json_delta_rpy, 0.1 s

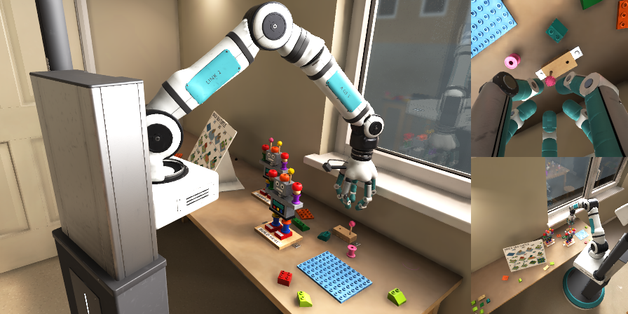R 548 -322 144, 0 1 -100, 98 -21 -1, 33, tips 0 -25 147, 24 -8 147, 15 20 146, -14 20 147, -24 -7 147. Base. Camera -359 -613 619, 71 61 -35, 66 -75 1

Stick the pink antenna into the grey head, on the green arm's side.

{"arm": {"position": {"x": 0.5, "y": -1.2, "z": -10.9}}}
